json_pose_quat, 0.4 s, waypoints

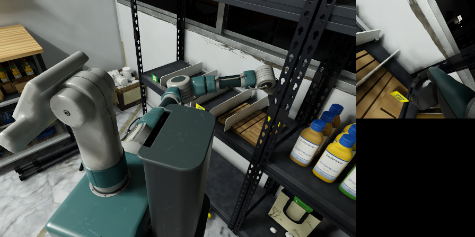R -335 -678 774, -27 6 -96, -53 -84 10, 16, tips 15 32 124, 24 62 126, 6 62 125, -10 40 66, -21 39 59. Base. Camera -159 205 1360, 23 -73 -64, -95 -32 1
{"arm": {"position": [-0.335, -0.678, 0.774], "rotation": [0.011, 0.950, -0.281, -0.137], "gripper": 0.016, "thumb": [0.015, 0.032, 0.124], "index": [0.024, 0.062, 0.126], "middle": [0.006, 0.062, 0.125], "ring": [-0.010, 0.040, 0.066], "little": [-0.021, 0.039, 0.059]}, "base": [0.000, 0.000, 0.000]}

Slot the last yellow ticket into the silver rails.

{"arm": {"position": [-0.344, -0.676, 0.749], "rotation": [0.014, 0.949, -0.281, -0.139]}}
